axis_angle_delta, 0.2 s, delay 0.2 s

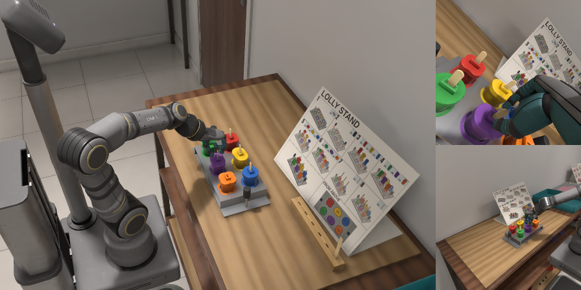R 377 153 132, 11 -1 -99, 99 -12 11, 10, tips 13 24 105, 13 55 105, 6 37 58. Base. Camera 49 -765 1046, 25 70 -67, 94 -34 0

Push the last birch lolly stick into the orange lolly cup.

position: 0.0 -0.1 1.2; gripper: 1.2; thumb: 0.0 -0.2 0.0; index: 0.0 0.0 0.0; middle: -0.1 0.0 0.3
base: 0.0 0.0 0.0
